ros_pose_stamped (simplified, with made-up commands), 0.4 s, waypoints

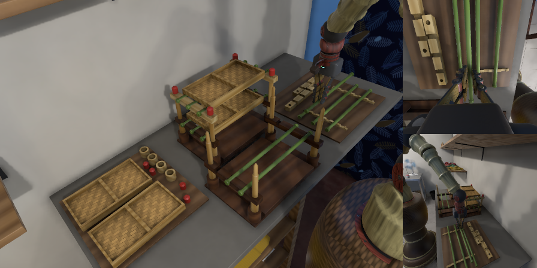R 486 -426 87, 1 -1 -100, -100 -1 -1, 10. Base. Camera 25 516 811, 60 -44 -67, -66 -74 -10
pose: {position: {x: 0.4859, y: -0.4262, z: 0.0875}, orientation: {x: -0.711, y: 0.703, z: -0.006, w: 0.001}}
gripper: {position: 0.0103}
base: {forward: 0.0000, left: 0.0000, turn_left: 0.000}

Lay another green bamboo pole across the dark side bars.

pose: {position: {x: 0.4685, y: -0.2786, z: 0.1642}, orientation: {x: -0.704, y: 0.710, z: -0.001, w: 0.000}}
gripper: {position: 0.0000}
